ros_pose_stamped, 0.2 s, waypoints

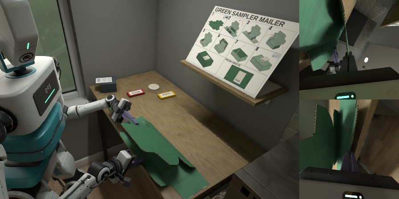R 507 -78 32, 58 61 -54, -46 -29 -84, 3. L 478 86 111, 56 -83 3, 48 35 80, 2. Base. Camera 506 -677 775, 4 83 -56, 100 -4 2
right_pose: {position: {x: 0.5068, y: -0.0782, z: 0.0320}, orientation: {x: -0.791, y: 0.379, z: -0.146, w: 0.458}}
right_gripper: {position: 0.0028}
left_pose: {position: {x: 0.4779, y: 0.0863, z: 0.1105}, orientation: {x: 0.569, y: 0.402, z: -0.016, w: 0.717}}
left_gripper: {position: 0.0024}
base: {forward: 0.0000, left: 0.0000, turn_left: 0.000}

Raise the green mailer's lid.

right_pose: {position: {x: 0.5034, y: -0.0705, z: 0.0267}, orientation: {x: -0.799, y: 0.378, z: -0.138, w: 0.448}}
right_gripper: {position: 0.0000}
left_pose: {position: {x: 0.4812, y: 0.0794, z: 0.1071}, orientation: {x: 0.566, y: 0.422, z: -0.033, w: 0.707}}
left_gripper: {position: 0.0000}
base: {forward: -0.0001, left: 0.0000, turn_left: 0.000}
